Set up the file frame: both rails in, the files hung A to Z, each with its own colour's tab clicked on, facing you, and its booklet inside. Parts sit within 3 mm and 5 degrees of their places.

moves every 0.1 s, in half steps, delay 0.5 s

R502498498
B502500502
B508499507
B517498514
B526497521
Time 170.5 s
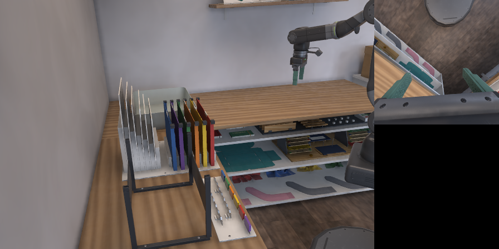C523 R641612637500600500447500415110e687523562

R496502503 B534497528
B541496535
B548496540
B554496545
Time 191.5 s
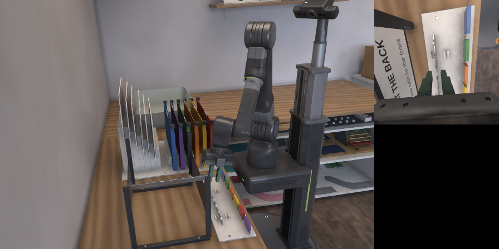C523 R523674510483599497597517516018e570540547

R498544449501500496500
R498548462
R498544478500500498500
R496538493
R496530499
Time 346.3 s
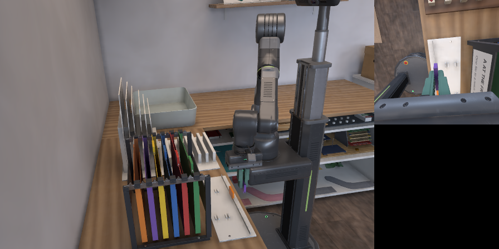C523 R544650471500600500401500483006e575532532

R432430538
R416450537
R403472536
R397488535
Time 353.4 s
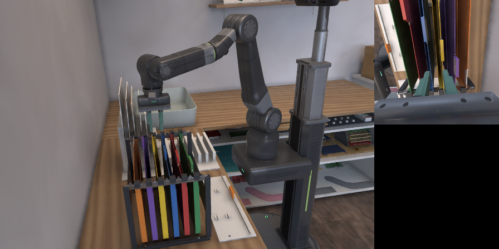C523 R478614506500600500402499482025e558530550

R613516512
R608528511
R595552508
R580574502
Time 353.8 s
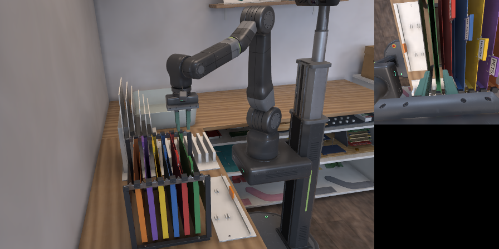C523 R499615509499600500402499482025e571526558

R556594497
R536604495
R521610492
R516612491
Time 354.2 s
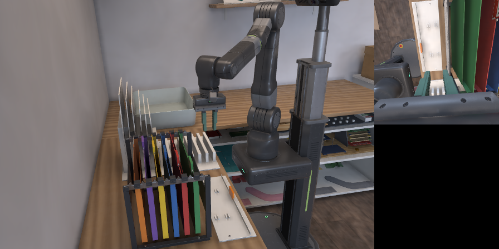C523 R525620512499600500402499482025e585524573

R515612491
R513612491
R513610491
R513606493
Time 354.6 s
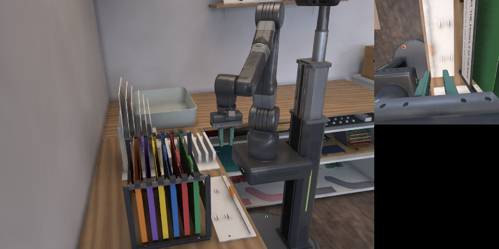C523 R536641511500600500402500482025e581525565

R509592496
R506576499
R502560500
R500546502
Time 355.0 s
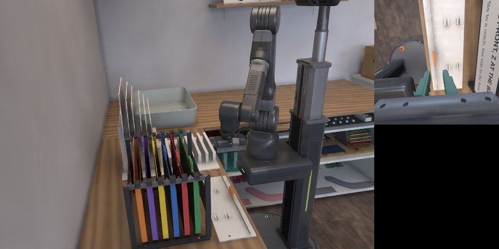C523 R539662509500600500402500482025e574527549

R500524502
R500508502
hold
hold
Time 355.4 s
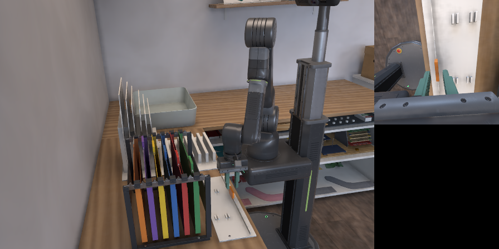C523 R541682508500600500402500482025e566536526

hold
hold
R498498502
R498498500
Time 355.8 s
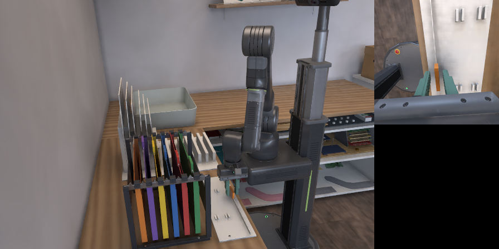C523 R541689508500600500402500482025e563540519

hold
hold
hold
R500500502500500500474
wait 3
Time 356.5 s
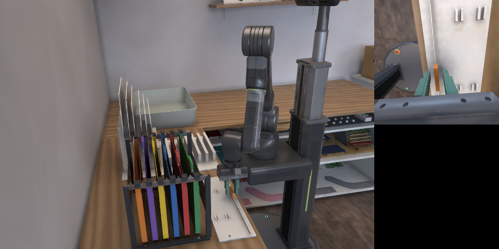C523 R541688508500600500402500482025e563540519

hold
hold
R498490502
R498474502
R499450504
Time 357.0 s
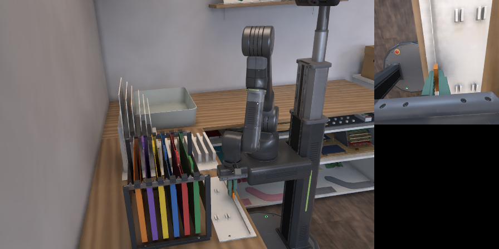C523 R541689508500600500402500482007e563541519

R495426507
R492408512
R490394512
R488388513
R488386513
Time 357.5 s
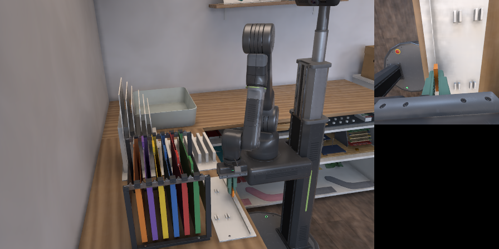C523 R540683508500600500402500482007e565537525

R490386512
R490386512
R486386511
R480388510
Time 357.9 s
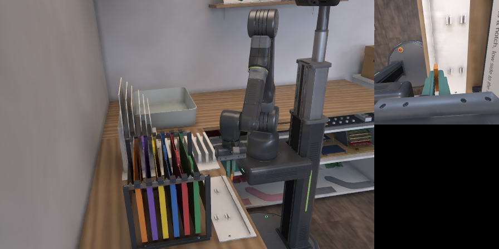C523 R539665510500600499402500482006e572529543

R465396511
R443406509
R420428506
R401454503
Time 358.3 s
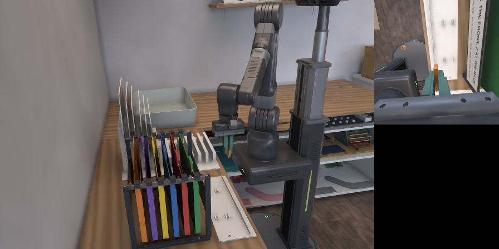C523 R537640512500600499402500482006e582524567

R388476502
R384492501
R382500501
R382502501
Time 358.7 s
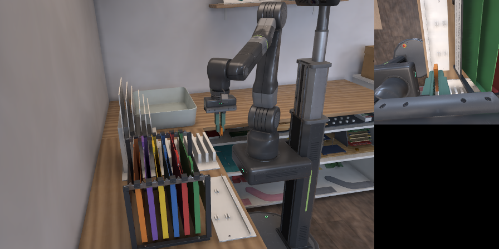C523 R528619514500600499402500482006e587525576

R384500501
R386500500
R384500501
R384502501
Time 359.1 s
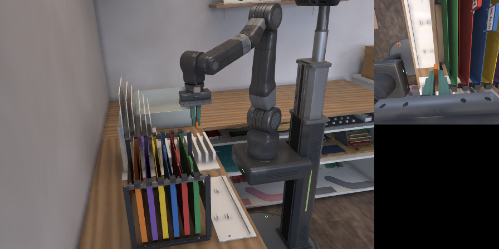C523 R504614515501600500402500482006e578525565

R386500500
R388500500
R402506501
R427520502
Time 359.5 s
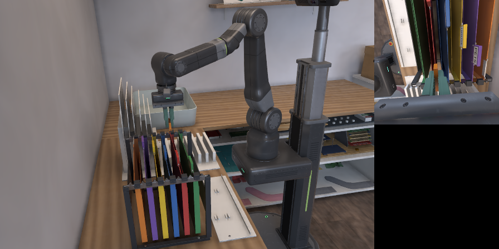C523 R480614514500600500402500482006e562528554

R458532502
R484540501
R500532500
R502516502
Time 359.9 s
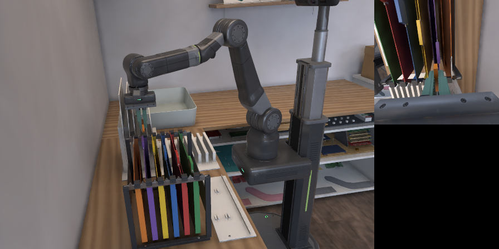C523 R455615514500600500402500482006e542536546

R502502502
hold
hold
hold
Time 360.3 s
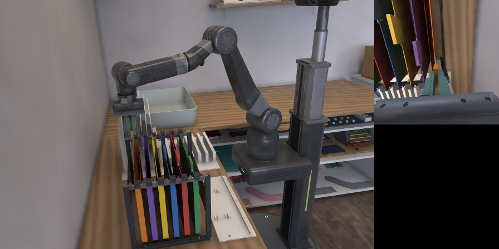C523 R447622514500600500402500482006e533542543

hold
R504498501
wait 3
R502504502500502500500
R502512500
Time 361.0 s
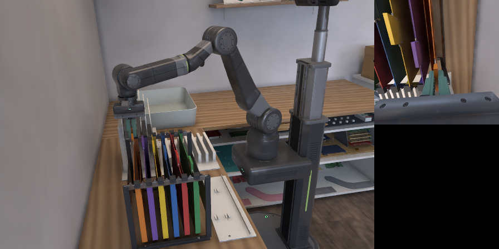C523 R447623514500600500402500482006e533542543

R502514500
R502514500
R502514502
R502516502
R502520502
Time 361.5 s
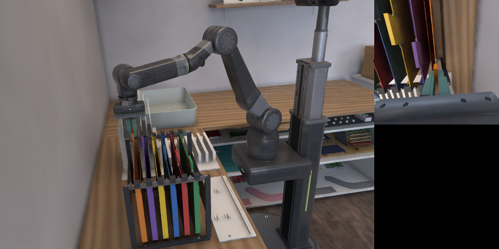C523 R447623514500600500402500483006e533542543

R502526502
R502528502
R502526502
R502516502
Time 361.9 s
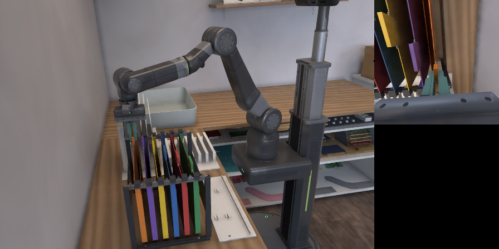C523 R447627514500600500401500483006e532542542

R502506502
R502496502
R502486502
R502484502
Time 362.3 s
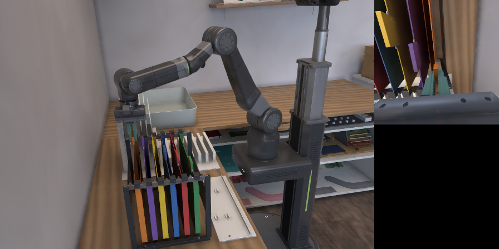C523 R447627514499600499401499483007e532542542

hold
hold
hold
R502502502
